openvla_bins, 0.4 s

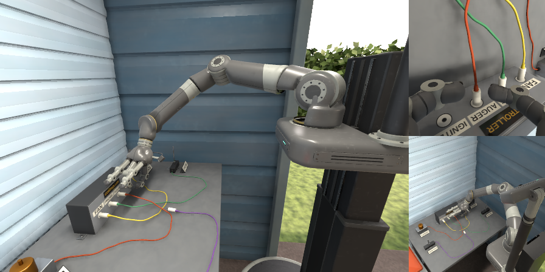R -295 213 756, -19 95 -24, -17 -27 -95, 28, tips 0 -27 158, 30 125 157, 0 24 160, -30 125 157. Base. Camera 509, -2 -95 -31

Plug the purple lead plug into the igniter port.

180 132 112 177 131 124 45 128 128 128 128 128 128 128 128 128 128 128 128 128 128 128
